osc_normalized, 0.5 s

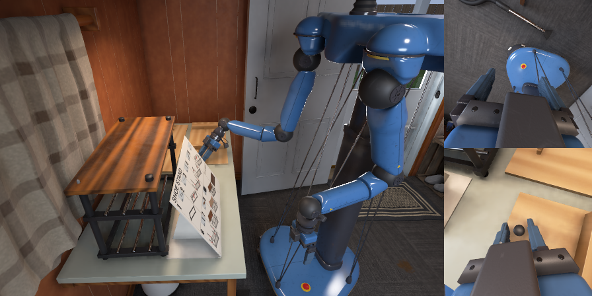R 539 -367 809, 64 23 -73, 34 -94 0, 40. L 232 231 713, 0 0 -100, 10 -100 0, 94. Base. Camera 651 804 1549, -17 -85 -50, -98 19 -1

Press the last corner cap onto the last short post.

[0.004, 0.002, 0.004, 0.000, 0.000, 0.000, 1.00, 0.000, 0.000, 0.000, 0.000, 0.000, 0.000, -1.00, 0.000, 0.000, 0.000]
